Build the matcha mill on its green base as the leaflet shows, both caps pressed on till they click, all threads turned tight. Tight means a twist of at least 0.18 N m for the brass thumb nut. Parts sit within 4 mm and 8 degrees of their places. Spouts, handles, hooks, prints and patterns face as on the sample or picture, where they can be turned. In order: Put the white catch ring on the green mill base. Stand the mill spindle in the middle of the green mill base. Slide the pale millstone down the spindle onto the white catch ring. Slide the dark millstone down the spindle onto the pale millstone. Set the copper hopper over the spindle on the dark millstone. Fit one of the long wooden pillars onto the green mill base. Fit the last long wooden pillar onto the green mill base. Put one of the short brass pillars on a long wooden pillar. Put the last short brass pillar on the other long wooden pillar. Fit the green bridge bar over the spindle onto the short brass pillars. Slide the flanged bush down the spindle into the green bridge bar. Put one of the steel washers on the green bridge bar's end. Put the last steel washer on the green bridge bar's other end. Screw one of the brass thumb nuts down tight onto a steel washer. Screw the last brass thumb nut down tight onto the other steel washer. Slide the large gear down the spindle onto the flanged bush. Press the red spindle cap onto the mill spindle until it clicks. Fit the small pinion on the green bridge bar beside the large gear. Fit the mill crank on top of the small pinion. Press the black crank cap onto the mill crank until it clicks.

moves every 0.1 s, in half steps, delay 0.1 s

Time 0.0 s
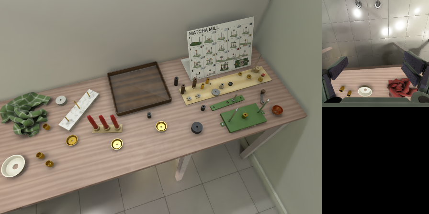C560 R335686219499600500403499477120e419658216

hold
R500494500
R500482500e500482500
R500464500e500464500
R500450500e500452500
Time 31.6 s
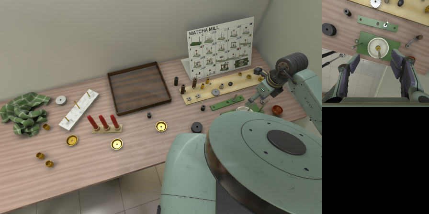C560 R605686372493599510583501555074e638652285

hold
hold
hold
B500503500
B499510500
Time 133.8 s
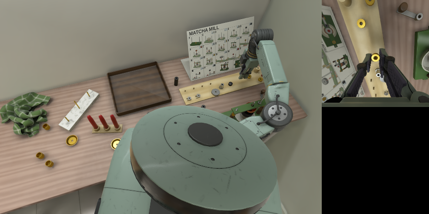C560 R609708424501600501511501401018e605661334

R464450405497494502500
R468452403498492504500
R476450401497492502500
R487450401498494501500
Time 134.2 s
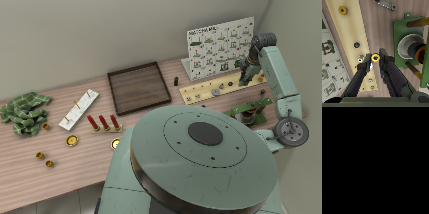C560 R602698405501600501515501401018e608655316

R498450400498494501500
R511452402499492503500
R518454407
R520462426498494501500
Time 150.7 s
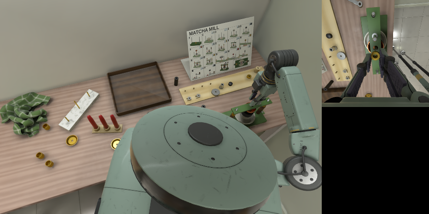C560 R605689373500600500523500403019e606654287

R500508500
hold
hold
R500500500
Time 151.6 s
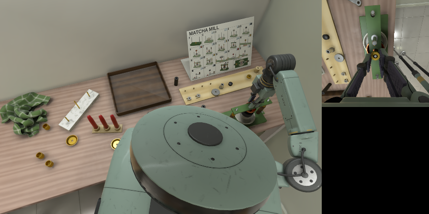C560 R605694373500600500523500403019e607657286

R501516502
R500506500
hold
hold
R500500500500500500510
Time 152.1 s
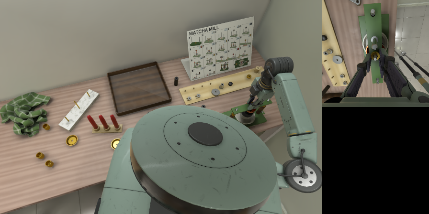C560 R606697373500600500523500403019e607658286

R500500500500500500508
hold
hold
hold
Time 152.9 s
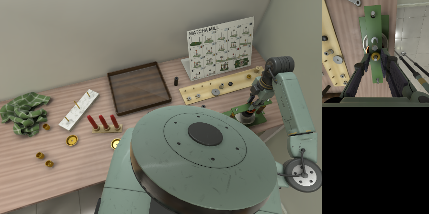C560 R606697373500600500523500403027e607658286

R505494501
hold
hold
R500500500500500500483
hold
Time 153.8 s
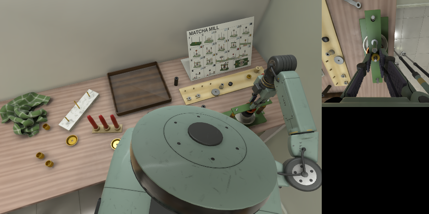C560 R608695373500600500523500403019e607657286

hold
hold
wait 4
R500502500
R502504499
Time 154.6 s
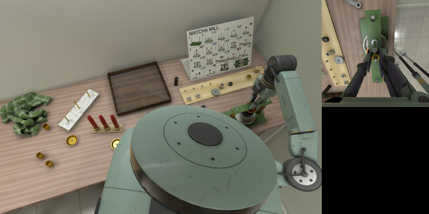C560 R608695373500600500523500403018e607657286

R502504499
R500506500
R500508500
R500510500
R500514500
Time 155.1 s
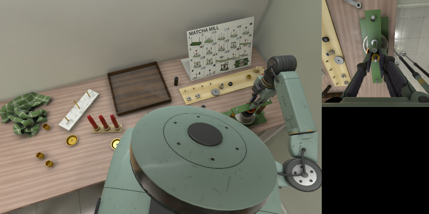C560 R608696373500600500523500403018e607658286

R500516500
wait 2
R502520499
R502522499
R502526499
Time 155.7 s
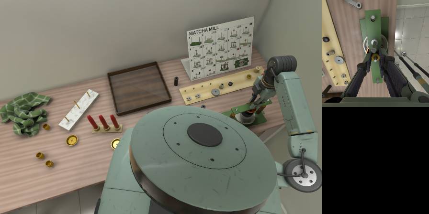C560 R608696373500600501523501403018e607658286

R502528499
hold
hold
R502512499
R502498499
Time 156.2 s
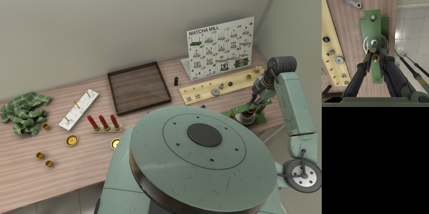C560 R608696373500600501523501403019e607658286

R501494497
R499494498
R499498498
R500504500
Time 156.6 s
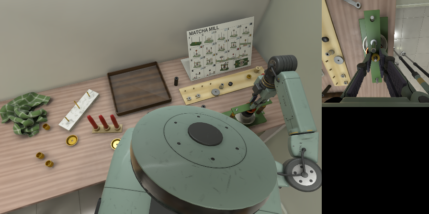C560 R608695373500600500523500403018e607657286

R500510500
R500512500
R500510500
hold
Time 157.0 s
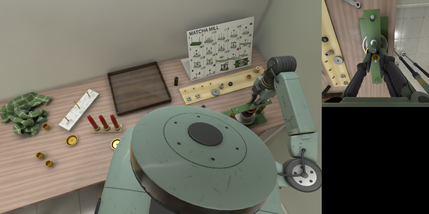C560 R608696373500600500523500403018e607658286

hold
hold
R500506500
R500510500
R500510500
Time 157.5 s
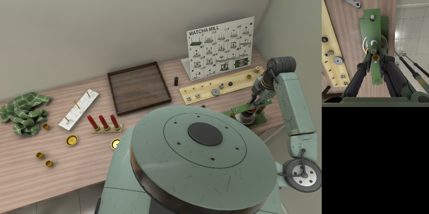C560 R608697373500600500523500403018e607658286

R499510498
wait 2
R500506500
R500502500498500501510
hold
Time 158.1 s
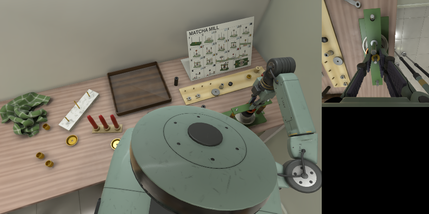C560 R608697373500600500523500403018e607658286

hold
hold
R500502500
hold
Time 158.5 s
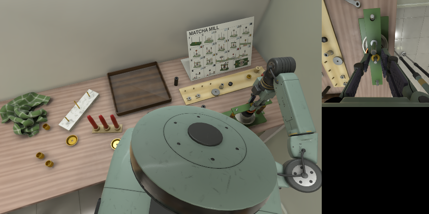C560 R608697373500600500523500403028e607658286

hold
R500480500
R497456502e496484509
R478442510e494476517
R454450520500500500512
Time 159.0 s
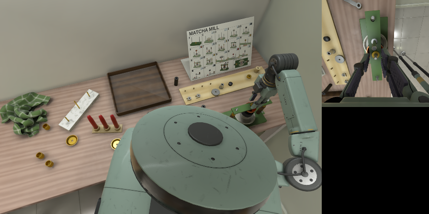C560 R607692373500600500523500403029e607657287

R427484530500498500500
R411520537500496500500
R404546541500496500500
R407552539500496500500
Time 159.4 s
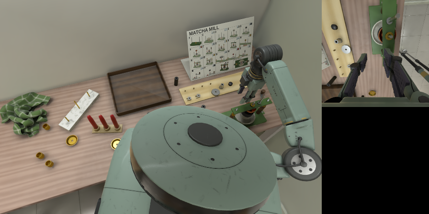C560 R592690380500600500525500403041e606652293

R407554539
R409554538501496502500
R409556538
R407556539502496499500e506526579
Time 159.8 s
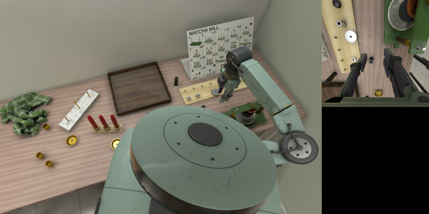C560 R573702388500600499527499404041e607652304

R404556538e508542590
R409554538501496502500e498532589
R411554537e486514584
R412550536501496502500e479508584
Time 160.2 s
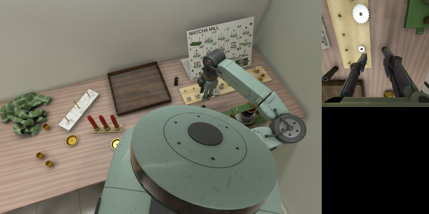C560 R556712396501600500529499404041e607657322

R431540528e479508567
R452528521
R476514511
hold
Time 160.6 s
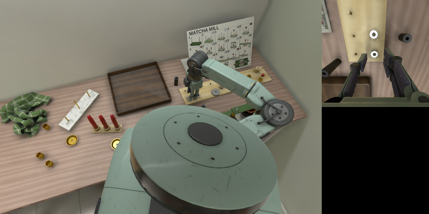C560 R541721402500600500531499405041e603658337

hold
R500500500
R500502500
R500514500
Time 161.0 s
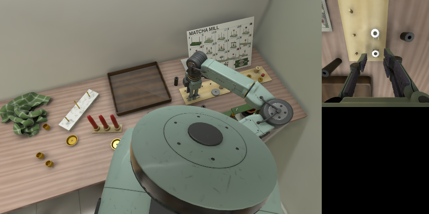C560 R540721403500600500531500405041e603658338

R499528498500498500500
R497532499
R500526500
R500514500
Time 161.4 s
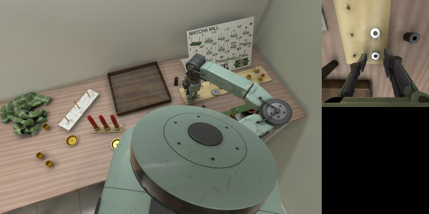C560 R540726402500600500532500405041e603660338

hold
hold
R500500500500500500474
hold
hold
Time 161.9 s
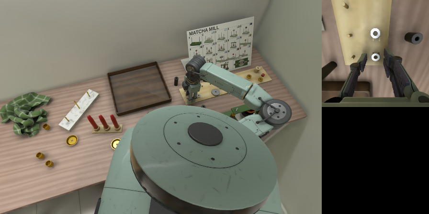C560 R540728402500600500532500405039e603661339

hold
hold
hold
hold
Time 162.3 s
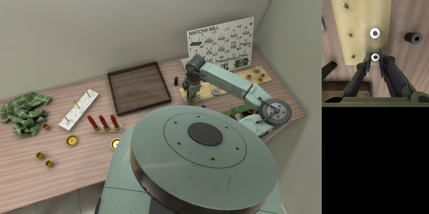C560 R540728402500600500532500405020e603661339

hold
R500500500502500499494
hold
hold
hold
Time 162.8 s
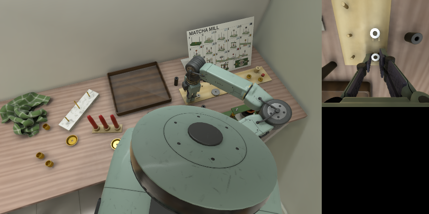C560 R540728402500600501532500405019e603661338

hold
R500482500
R505462497
R524444482
R544440464498498501500
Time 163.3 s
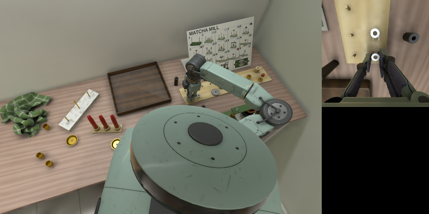C560 R540724402500600501532501405019e603659337

R560440452498496501500
R566444446498496501500e521498416
R568446445497496499500e520504417
R570446444497496499500
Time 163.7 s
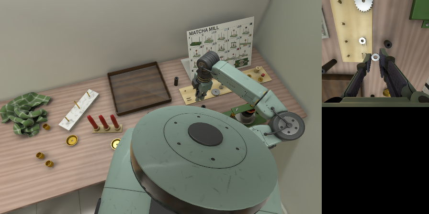C560 R551712393500600501533501406019e607657322

R570446444497496499500
R570446444500496500500
R570446444500496500500
R570448444497496499500
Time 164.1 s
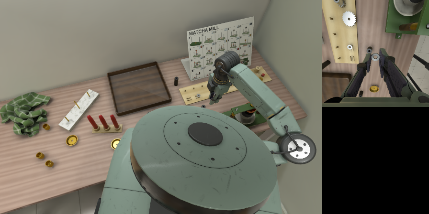C560 R565700381500600501536501407019e609657304

R570452444e490490425
R567460448497498499500e482480425
R554472458e484486440
R539484468500498500500
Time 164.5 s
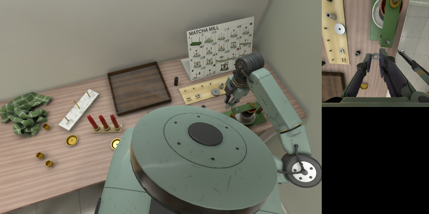C560 R579690370500600500538500408019e607656288

R519494485
hold
R500500500
hold
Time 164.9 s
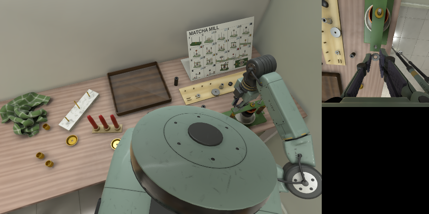C560 R584688366500600500539500408019e606656283

R503502501
R512512505
R518522508e498498497
R518528508e492488491
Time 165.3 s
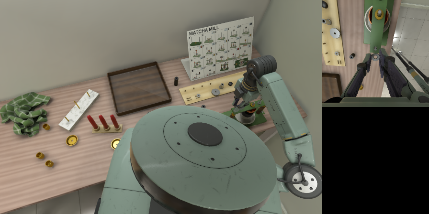C560 R586690366500600500539500408019e606657283

R512526505e491486489
R505522501e496496493
R503516501
R500510500500498500500
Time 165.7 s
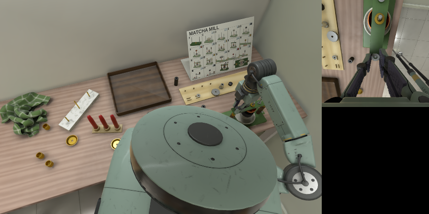C560 R588695367500600500539500408019e605655281

hold
hold
hold
R501508502
R501514502
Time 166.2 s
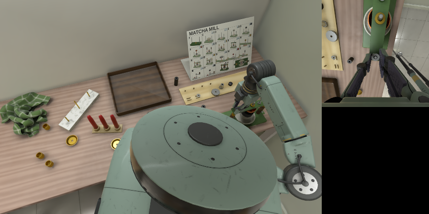C560 R588696367500600500540500408019e605656281

R500512500
hold
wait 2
R500500500500500500510
hold
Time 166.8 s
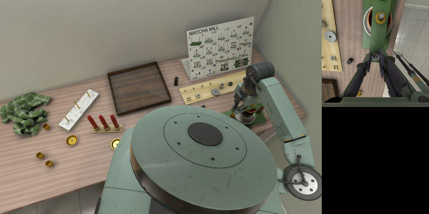C560 R588697367500600500540500408019e605657281

hold
hold
hold
hold
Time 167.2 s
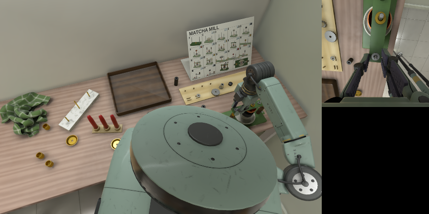C560 R588697367500600500540500408029e605657281

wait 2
R500482500
R498464504
R483456519500502500500
R464464539500504500512e503478554
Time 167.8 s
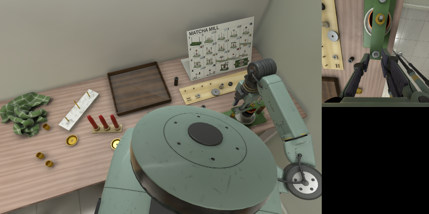C560 R587693368500600500539500408029e605655281

R449494557499504498500e508486571
R442522568500504500500e507490581
R441546566500504500500
R442558563500504500500
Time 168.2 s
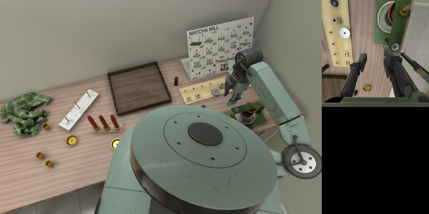C560 R577693380500600499537499407041e606651294

R446562558502504499500e505510573
R447564560503504501500e511538584
R447564560503504501500e509544585
R445566561501504502500e498532586
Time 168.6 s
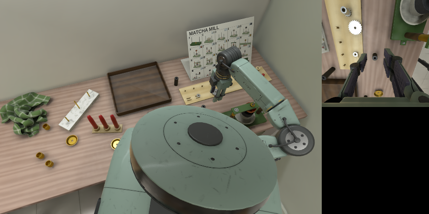C560 R566706392500600499534499406041e607653311

R448560558502504499500e491518577
R450558554502504499500
R462544542
R473530529
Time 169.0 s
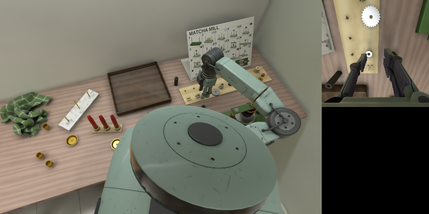C560 R555718404501600499531499405041e606659328

R486516515
hold
hold
hold
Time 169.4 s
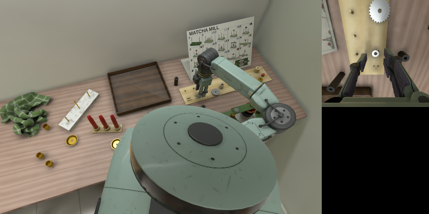C560 R553721407500600500531499405041e605660334

hold
R500514500
R500528500
R500532500
